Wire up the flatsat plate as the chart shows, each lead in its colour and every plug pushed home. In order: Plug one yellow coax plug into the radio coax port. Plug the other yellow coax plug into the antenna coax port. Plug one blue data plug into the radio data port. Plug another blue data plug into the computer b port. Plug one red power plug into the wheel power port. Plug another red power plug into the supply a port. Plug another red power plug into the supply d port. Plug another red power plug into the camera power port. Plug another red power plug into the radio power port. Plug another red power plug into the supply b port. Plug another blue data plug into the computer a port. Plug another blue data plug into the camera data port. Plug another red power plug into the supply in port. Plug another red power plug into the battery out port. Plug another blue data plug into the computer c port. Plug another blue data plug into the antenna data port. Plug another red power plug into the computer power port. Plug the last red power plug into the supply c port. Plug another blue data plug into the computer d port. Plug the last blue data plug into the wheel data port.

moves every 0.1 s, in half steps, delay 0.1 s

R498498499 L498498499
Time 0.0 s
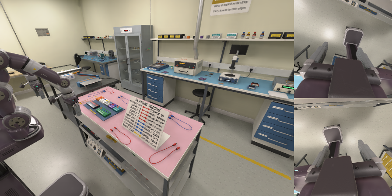C528 R369622429501600500585500448094e327521395 L251624501500600501585500448094e240521450

B501501497
B503502490
R500500500 L500500500 B505505481
B508507471
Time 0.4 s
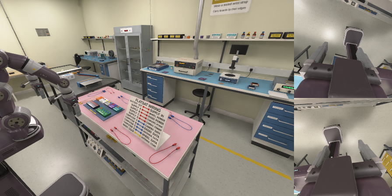C528 R369622428501600500584500446094e327521394 L252623502500600501584500446094e240521451

B511510462
B514512453
B517514445
B519515438
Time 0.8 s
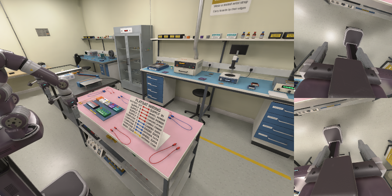C528 R371622422501600500577500437094e325521394 L264624510500600501577500436094e245521460

B520516432
B522517427
B523519422
B524519419
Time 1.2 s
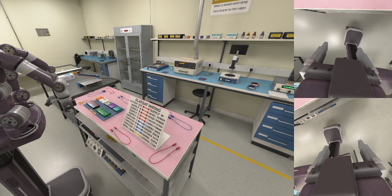C528 R373622412501600500563500422094e322521394 L286624520501600501562500422094e257521474

B525520418
B525520418
B525519418
B524519420
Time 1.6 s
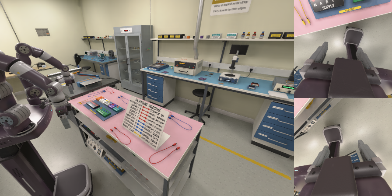C528 R372622400500600500542500409094e318521395 L314624526501600501542500409094e274521488

B523519423
B522517427
B520516433
B518515440
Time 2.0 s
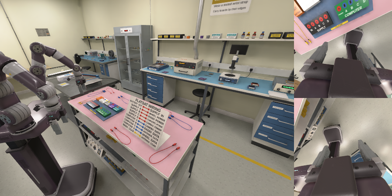C528 R369622390500600500521500402094e315521396 L341624525501600500520500402094e294521497

B516513447
B513511454
B510509463
B508507473
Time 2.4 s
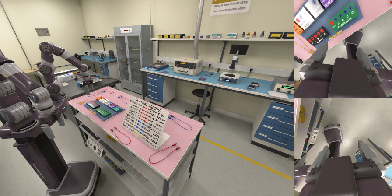C528 R366623383500600500506500400094e313521398 L358624521501600500505500400094e308521501

B505504483
B502502492
hold
hold
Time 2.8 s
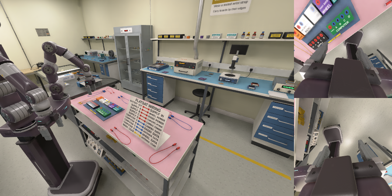C528 R365623381500600500501500400094e313521398 L363624519501600500501500400094e314521501

hold
hold
hold
L500500500500498500500
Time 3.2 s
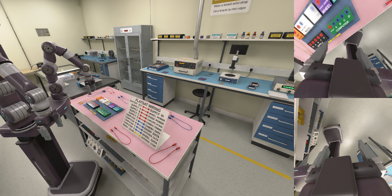C528 R365622381500600500501500400094e313521398 L363624519501600500501500400094e314521501

L506502504498490496500
L518508511495474494500
L534514522491452489500
L550522539487428482500
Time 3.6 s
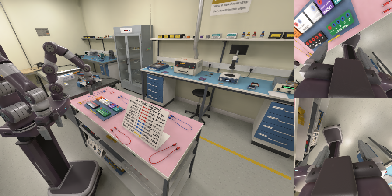C528 R364622381500600500501500400094e313521398 L366625521504600498515497401094e315521502

L561528562487406477500
L565534594486384474500
Re500502500 L557540630485362472500e548526572
L537548672484342470500e544536588
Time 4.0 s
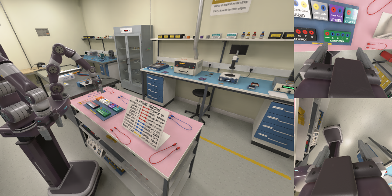C528 R365623381500600500501500400094e313521398 L379632537523597497576480438094e324525511

L497562710486322469500e533548601
Re500502500 L439576737490306469500e518558617
L369586749497290469500
L304588741507278468500
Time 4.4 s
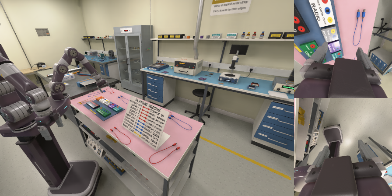C528 R365622381500600500501500400094e313521398 L374646582530592525571460558094e332535533

L270566714523274468500
L269530678542280468500
L281500628559290471500
L297490566570298475500
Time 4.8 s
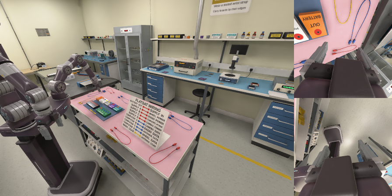C528 R364622381500600500501500400094e312522398 L327659625480581555434448554094e326553556

L315496505571308483500
L342508453568318491500
L380516414561330499500
L421520393552344507500
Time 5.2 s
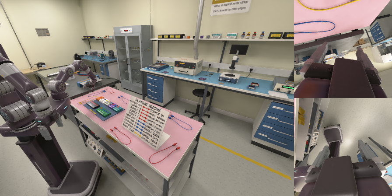C528 R365622381500600500501500400094e313522398 L291660625429567522444465425094e321568567

L458522387542360514500
L487520394530376517500
L508516406519394518500
L520510423510412517500
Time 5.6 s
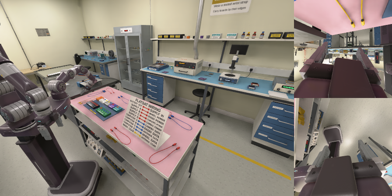C528 R364622381500600500501500400094e313522398 L283665603429562466536491407094e316581572

Re500502500 L525504438505430515500e480546505
L523502454501448513500
L517498470500466509500
L509498485500482504500
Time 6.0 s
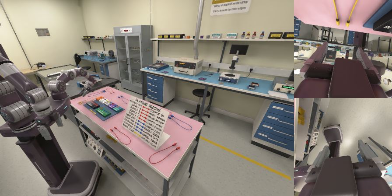C528 R364622381500600499501499400094e312522398 L288667591446558439574500433094e312590574

hold
hold
hold
hold
L498496496
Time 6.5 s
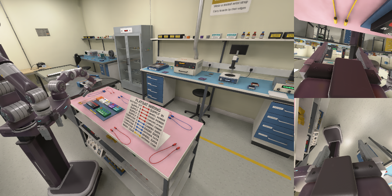C528 R364622381500600499501499400094e312522398 L289667590448557436578500437094e312591574

L500494496
hold
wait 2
E505501
E520502
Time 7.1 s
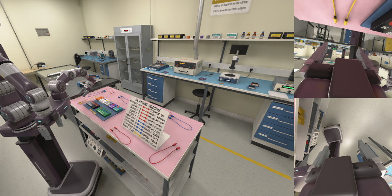C528 R364622381500600499501499400094e312522398 L289666590448557437578500437094e312590574

E545505
E575509
E605513
E630516
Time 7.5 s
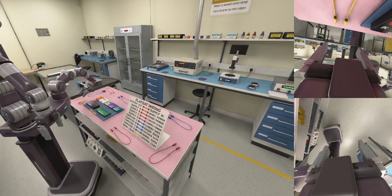C528 R364622381500600499501499400094e312522398 L289666590448557437578500437094e312590574

E650518
E663519
E669520
E668520
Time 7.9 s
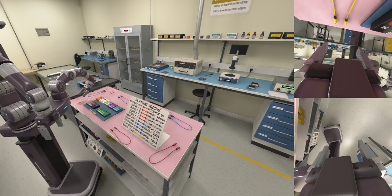C528 R364622381500600499501499400094e312522398 L289666590448557437578500437094e312590574

E659519
E643517
E621514
E593511
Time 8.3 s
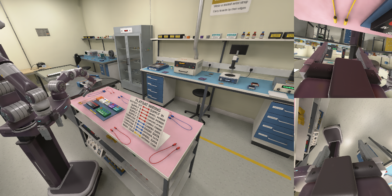C528 R364622381500600499501499400094e312522398 L289666590448557437578500437094e312590574

E561507
hold
hold
hold
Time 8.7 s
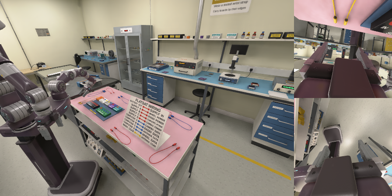C528 R364622381500600499501499400094e312522398 L289666590448557437578500437094e312590574

hold
hold
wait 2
L497510497500500500460
L497524497500502498460
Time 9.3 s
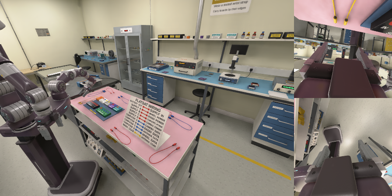C528 R364622381500600499501499400094e312522398 L289666590448557437578500437094e312590574

L497540495500504498462
L497550495
L497544495
L497530495
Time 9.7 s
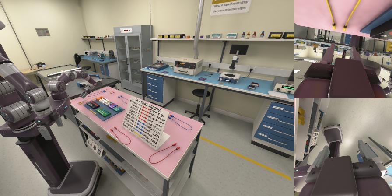C528 R364622381500600499501499400094e312522398 L288674589447557437576499436051e312597574

L497514497502502500500
L498506498
hold
hold
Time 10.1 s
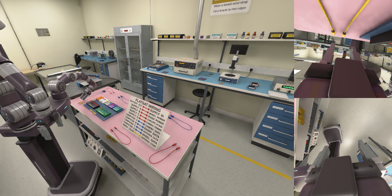C528 R364622381500600499501499400094e312522398 L288679589447557438576500435051e312600574

L500498498
hold
L499500496500500500473
L494508491
L488520484
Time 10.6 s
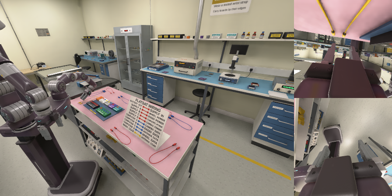C528 R364622381500600499501499400094e312522398 L287679589447558438576500435031e312601574

L483532479
L481538477
L486536483500498502500
L494530489
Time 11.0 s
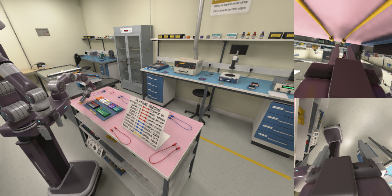C528 R364622381500600499501499400094e312522398 L284687585447557437576500435024e310604574

L497518497
L500510498
hold
hold
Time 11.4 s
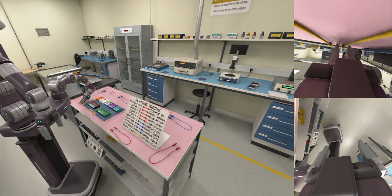C528 R364622381500600499501499400094e312522398 L283691584447557437577500436024e309608574

hold
L500502498
L500504498
hold
hold
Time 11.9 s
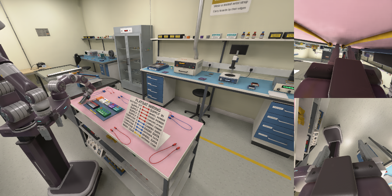C528 R364622381500600500501500400094e312522398 L283691584447557437577501436024e309609574

L500502498
L499498496502500498476
hold
hold
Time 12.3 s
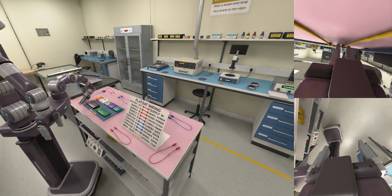C528 R364622381500600499501499400094e312522398 L283691584447557437577501436012e309608574

hold
L500496498
L500488498
L500476498
L500460498
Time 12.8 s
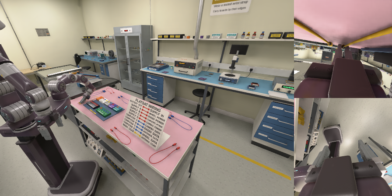C528 R364622381500600499501499400094e312522398 L283690584447558438576500436011e309607574

L500450498
L500454498498500500500
L500468498
L500484498
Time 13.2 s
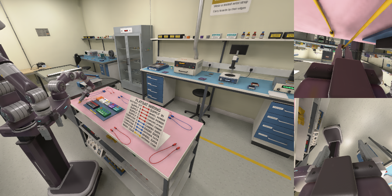C528 R364622381500600499501499400094e312522398 L283681584447558438576500435011e309598574

hold
hold
B500500499
B503500491
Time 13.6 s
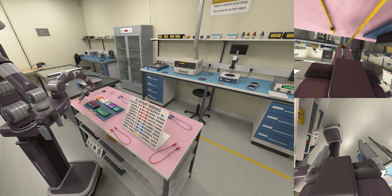C528 R364622381500600499501499400094e312522398 L283679584447557437576500435011e309597574

B508499476
B513498459
B516497445
B519496436
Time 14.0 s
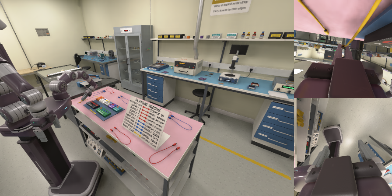C528 R362622376501600499495499400094e312522396 L294679584443557441572500431011e320597572

B521496432
B521497433
B519497439
B515497450
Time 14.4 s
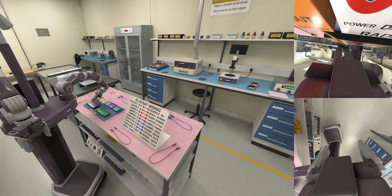C528 R356622360500600499475500403094e310522391 L329679577433557453557500418011e352596561

L497498499 B511498464
B506499481
hold
hold
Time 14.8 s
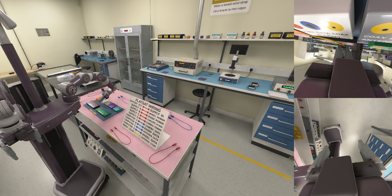C528 R350623352500600500465500406094e308522387 L349679571428557461547500412011e369597552

hold
hold
hold
hold
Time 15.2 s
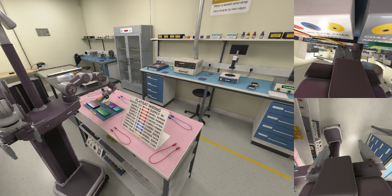C528 R350622352500600499465499406094e308522387 L348679571428557461548500412011e369597552

hold
hold
L501496502491508494500
L505492504481518486500
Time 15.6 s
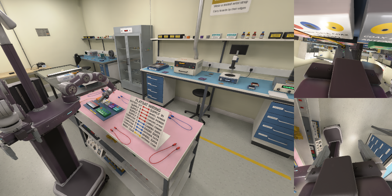C528 R350622352500600499465499406094e308522387 L348679571428557461548500412011e369597552

L511486505466532474500
L515482509454544466500
L517482511445552460500
L519482514442558459500
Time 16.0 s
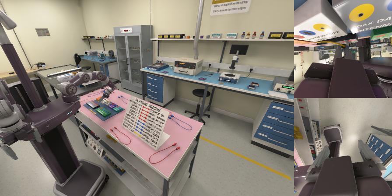C528 R350622352500600499465499406094e308522387 L350677572429560463525472407011e369593552

L519482514442562459500
L519480514442562459500
L519480514442564459500
L519480514443566461500
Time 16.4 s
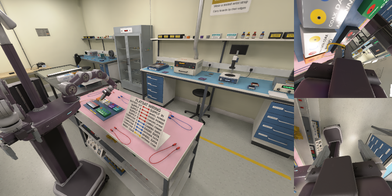C528 R350622352500600499465499406094e308522387 L355673576432566467472436429011e370588551

L518480512444566462500
L518480512445568464500
L519482514445570464500
L519482514446570466500
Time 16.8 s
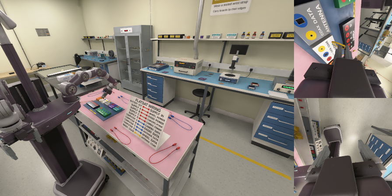C528 R350622352500600499465499406094e308522387 L359670579436571472430430483011e371584550

L519482514449570466500
L519480514449572466500
L519480514450574468500
L519480514451574470500
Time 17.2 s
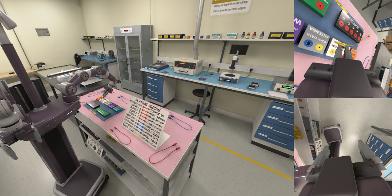C528 R350622352500600499465499406094e308522387 L363666582440576477424455547011e371579549

L518486512454572473500
L515494512459566477500
L510514508472550483500
L507534503482532488500
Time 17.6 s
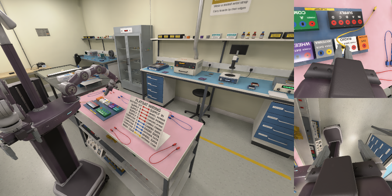C528 R350622352500600499465499406094e308522387 L367663585444580481456490590011e372577548

L503540501
L500536500499504498500
L499522498
L499510498
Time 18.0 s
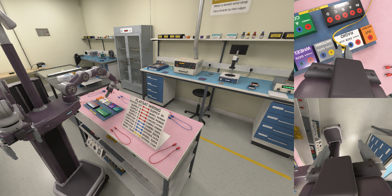C528 R350622352500600499465499406094e308522387 L368671586445582483470500595011e372582549

hold
hold
hold
hold
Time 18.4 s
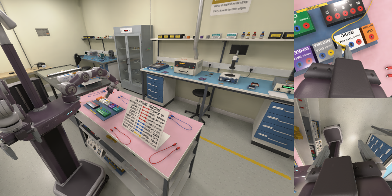C528 R350622352500600499465499406094e308522387 L368673586445582483470499595011e372583549

L496510505
L495520511
L496524508
L499520503500502500500
